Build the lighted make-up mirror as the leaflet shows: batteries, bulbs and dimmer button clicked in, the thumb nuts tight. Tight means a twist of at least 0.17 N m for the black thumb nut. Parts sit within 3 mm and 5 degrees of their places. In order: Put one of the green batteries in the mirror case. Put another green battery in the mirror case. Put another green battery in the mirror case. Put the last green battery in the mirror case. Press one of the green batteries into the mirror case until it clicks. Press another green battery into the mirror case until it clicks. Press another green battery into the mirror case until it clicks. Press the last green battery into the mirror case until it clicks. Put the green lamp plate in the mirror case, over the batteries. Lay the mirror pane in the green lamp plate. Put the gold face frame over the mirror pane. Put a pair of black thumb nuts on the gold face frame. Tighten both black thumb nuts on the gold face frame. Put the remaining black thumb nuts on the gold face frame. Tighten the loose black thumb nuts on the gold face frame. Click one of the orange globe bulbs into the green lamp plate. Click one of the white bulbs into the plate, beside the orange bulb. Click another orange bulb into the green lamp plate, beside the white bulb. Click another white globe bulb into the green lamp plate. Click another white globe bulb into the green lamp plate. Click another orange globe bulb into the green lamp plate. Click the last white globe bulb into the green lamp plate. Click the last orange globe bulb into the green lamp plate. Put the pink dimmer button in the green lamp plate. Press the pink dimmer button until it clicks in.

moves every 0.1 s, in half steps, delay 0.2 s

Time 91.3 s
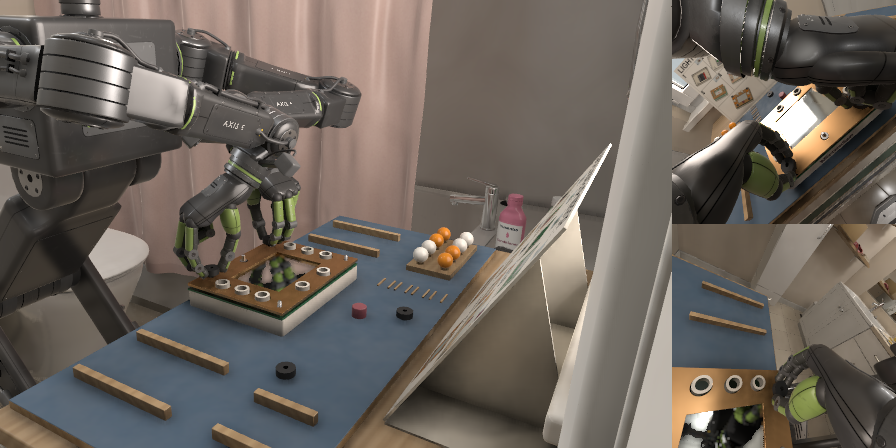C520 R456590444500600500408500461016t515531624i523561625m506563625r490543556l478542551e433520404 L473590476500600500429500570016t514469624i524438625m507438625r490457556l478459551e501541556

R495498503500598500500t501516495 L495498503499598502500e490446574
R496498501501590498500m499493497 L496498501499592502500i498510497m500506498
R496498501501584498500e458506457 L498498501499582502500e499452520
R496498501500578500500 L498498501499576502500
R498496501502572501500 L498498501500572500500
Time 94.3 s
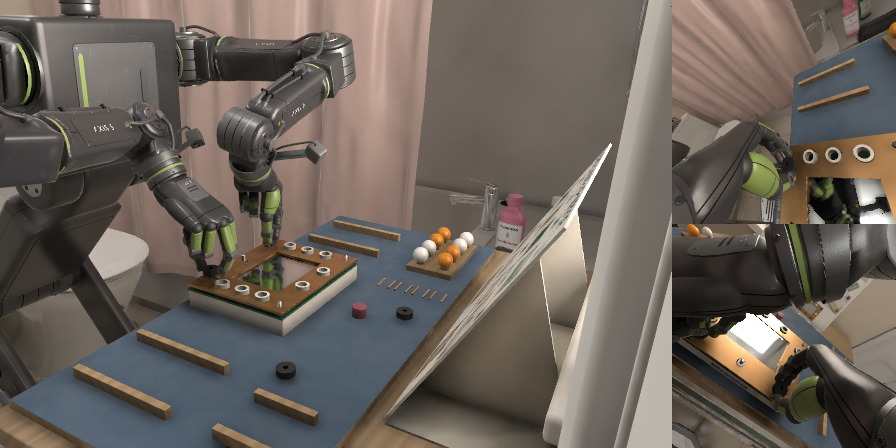C520 R456590444501600500590499456017t515531624i523562625m507563626r490543556l478542551e408533383 L473590476500600500494500400016t516469624i523437625m506438625r490457556l478459551e497519515

R498492501499464502500t501506499i500497499m500497499e465478478 L498496499500464500500t500494499i500505499m500502500
R496490499500434500500t499500500i500501500m500501500e433464465 L498492501498434499500t500501500i500499500m500499500e511504520
R498488501500408500500t499497500i500502500m501503500e413456462 L498490501498408499500t501503500i499497500m500498500e514504539
R498490501500404500500t499496500i500504500m500505500e421456470 L498492501500404500500t501504500i499496500m500496500e516508548
R498496501502410501500e446448485 L501496504500410500500m500497500e519510551
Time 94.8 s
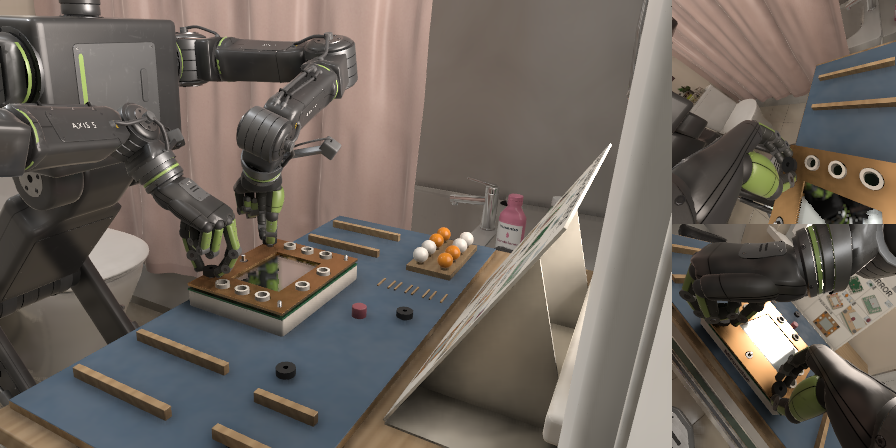C520 R456589444499600500600501491020t516530624i524564626m506564626r490543556l478542551e401529379 L473589475500600500530500405019t515470624i524436626m506437626r490457556l478459551e498520517

R499500502502418501500t500498500 L501500504500420500500i500498500m500497500r500501501l500501501
R502498501502428501500 L501498504498430501500t500501500r500503503l500501504
R500496500502438501500t500499500i500501500r500498503l500499501e501478502 L501496504498438501500t499501500r500502506l500501503e511500551
R500498500500440500500r500498506l501498505e515476506 L499498504500440500500i501500500m500499500r500501504l501501506
R500498500501438498500r500499504l500499504e515502504 L499498502500440500500r500500503
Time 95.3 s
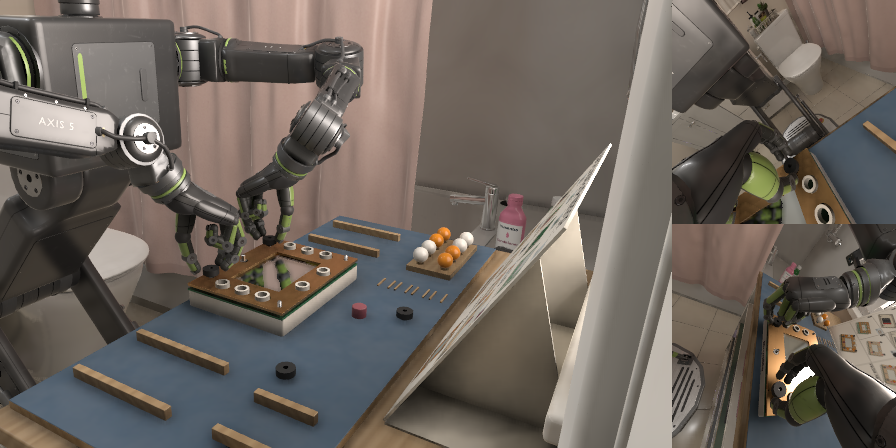C520 R456588444499600500578501562027t515526624i524567625m506569626r490543556l478542551e389517375 L473588476500600500588500452026t516474624i523432626m506433626r490459558l478460554e502522531

R499498502501436498500r500500502l500499503e512546501 L499498502498438499500r500500502l501501504
R497498503502434501500r500500502l501498503e518568503 L499498502498436499500r500500502e503504534
R498498501500422500500e536564512 L499498504500424500500r500500502
R499498502500406500500r500500502l501499502 L499496504498408499500r500500502
R499500504500398500500r500500502l500500501 L499498504498400499500r500500502e492480583
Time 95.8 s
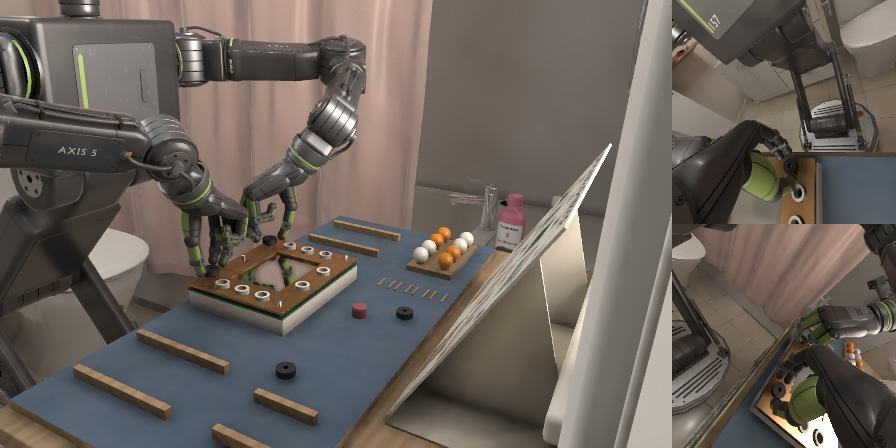C520 R456588444500600500530500595028t515526624i524568625m506569626r490541562l479538557e392523376 L473588475500600501600500510027t515474624i524432626m506432626r490460563l479461559e504522545

R499498504500402500500r500500502l500501501 L499498504498404501500r500500502
R498498501500410500500r500500502 L498496501498412501500e487450546
R498500499500426500500r500500502l500501501 L496496499498426499500
R499500498500440500500 L496496499500440500500
R499500498500448500500l500500501 L496498501499446502500e494482513
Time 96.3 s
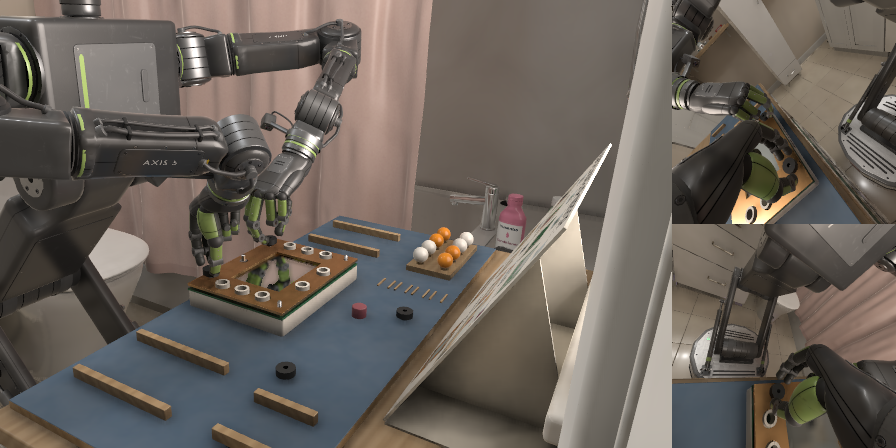C520 R456588444500600500446500584028t515526624i524568625m506569626r490541565l479539558e410530383 L474588476501600500557499582027t515474624i524432626m506432626r490460566l479461559e502514563

R500498500500448500500e542484530 L496498501499446502500e498518516
R499498502498442499500 L496500501500442500500e502552523
R499498502498436499500 L498500501500436500500e502578523
R498500501500432500500 L500498500500430500500e504578509
R498500501500422500500 L502498499501420498500
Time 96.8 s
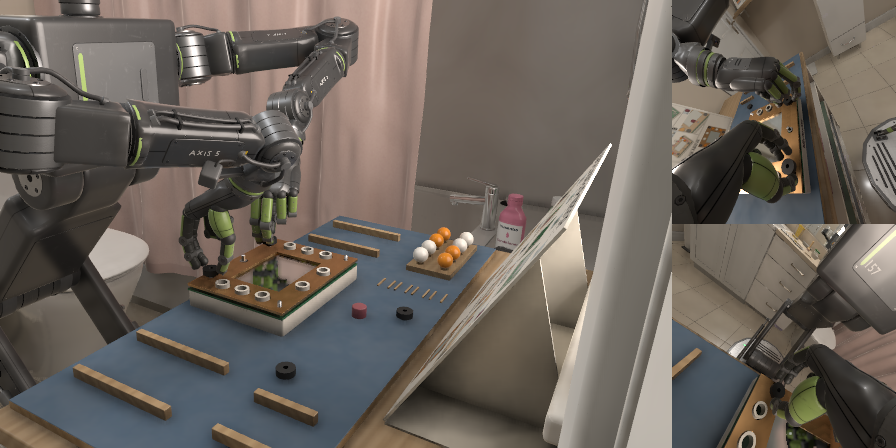C520 R456588444500600500408500539028t515526624i524568625m506569626r490541566l478539559e423528393 L473589477500600501502499600027t515474624i524432626m506432626r490460566l479461559e501518569

R498498501500410500500e545446548 L499498498501408498500
R498498499500412500500e541430547 L497498497499410498500
R498502499500422500500 L499500498499420498500
R498506501500440500500 L499504498500438500500
R498506499500460500500 L497506497500458500500
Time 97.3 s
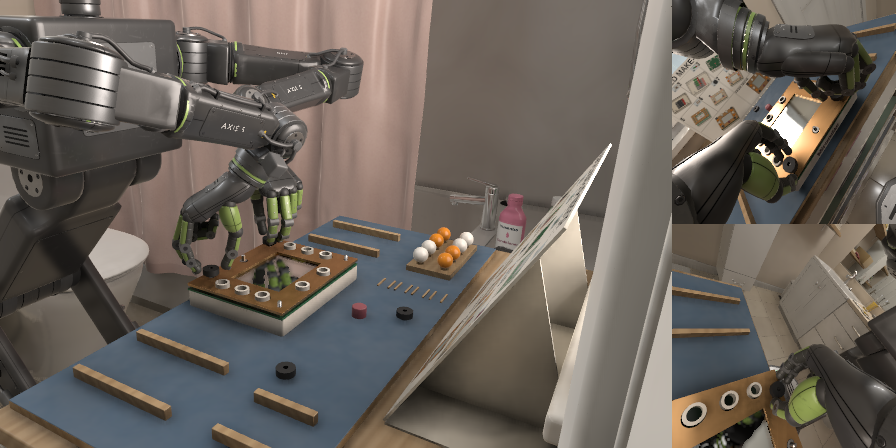C520 R456589444500600500404500471028t515526624i524568625m506569626r490541566l478539559e432520402 L473588476500600500436500577027t515474624i524432626m506432626r490460566l479461559e503529560

R498504499500476500500e506496508 L496506499502476499500
hold
hold
L498500501500500500500
hold
